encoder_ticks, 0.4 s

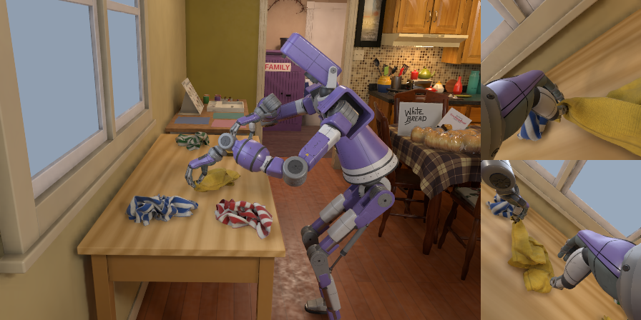R joints 91 32 -61 135 31 -102 67, 471 -34 983, 20 4 -98, 96 17 21, 48, tips 15 15 124, 21 78 126, 4 78 126, -13 79 122. L joints 71 31 -32 89 22 -72 33, 659 224 862, 14 1 -99, -99 -9 -14, 1, tips 15 -42 122, 21 -58 125, 4 -57 125, -12 -53 122. Torso joints 390. Base. Camera 508 1755 1450, -2 -95 -30, -100 1 2
3081,2416,1355,3582,2398,884,2811,48,15,15,124,21,78,126,4,78,126,-13,79,122,2852,2402,1681,3061,2298,1232,2428,1,15,-42,122,21,-58,125,4,-57,125,-12,-53,122,390,0,0,2048

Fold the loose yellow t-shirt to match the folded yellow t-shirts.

3073,2384,1331,3554,2369,889,2815,46,15,16,124,21,77,126,4,78,126,-13,78,122,2865,2402,1681,3034,2321,1246,2398,0,17,-52,118,20,-49,122,4,-54,123,-13,-53,122,390,0,0,2048
